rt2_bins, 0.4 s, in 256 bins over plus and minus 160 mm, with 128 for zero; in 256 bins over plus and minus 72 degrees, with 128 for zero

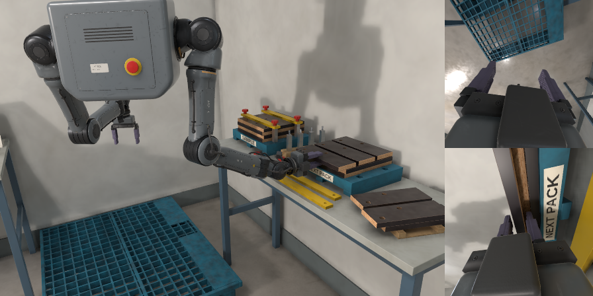R 292 -649 955, 50 -87 0, 0 0 -100, 32. L 525 214 977, 0 0 -100, 0 -100 0, 94. Base. Camera -1071 -361 1501, 94 7 -34, 6 -100 -5

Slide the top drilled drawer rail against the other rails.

0 121 141 128 128 128 128 169 128 128 128 128 128 128 0 128 128 128
